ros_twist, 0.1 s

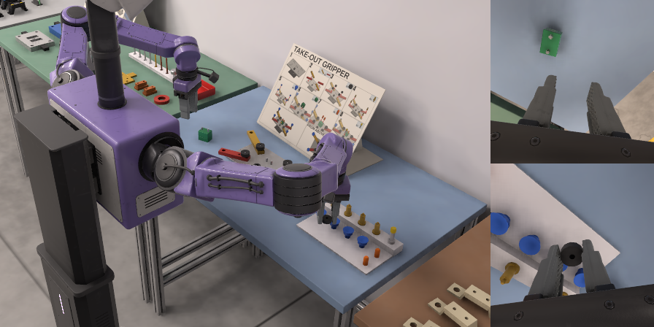R 437 -370 916, 0 0 -100, -76 65 0, 27. L 444 242 971, 1 0 -100, -91 -42 -1, 40. Base. Camera -562 -1171 1938, 55 62 -56, 75 -66 1

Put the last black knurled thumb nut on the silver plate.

right_twist: {linear: {x: 0.010, y: 0.098, z: 0.034}, angular: {x: -0.01, y: 0.01, z: 1.81}}
right_gripper: {position: 0.000}
left_twist: {linear: {x: 0.000, y: 0.000, z: 0.000}, angular: {x: 0.00, y: 0.00, z: 0.00}}
left_gripper: {position: 0.040}
cmd_vel: {linear: {x: 0.000, y: 0.000}, angular: {z: 0.00}}
